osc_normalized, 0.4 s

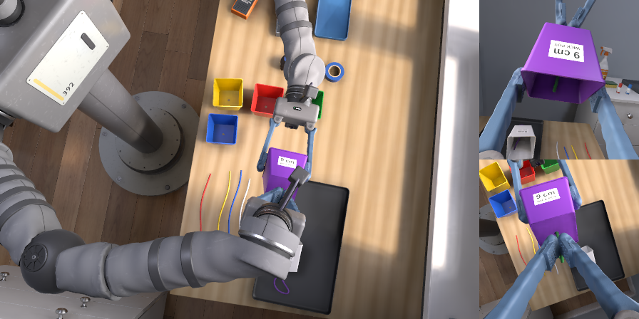R 631 3 433, -3 38 -92, 97 24 7, 0. L 608 68 353, 35 -93 10, -93 -36 0, 87. Camera 592 -81 1211, -9 13 -99, 83 56 0

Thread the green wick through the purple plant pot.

[0.186, 0.045, -0.470, 0.017, -0.146, 0.036, 1.00, 0.161, 0.088, -0.394, 0.234, 0.091, 0.026, -0.31]
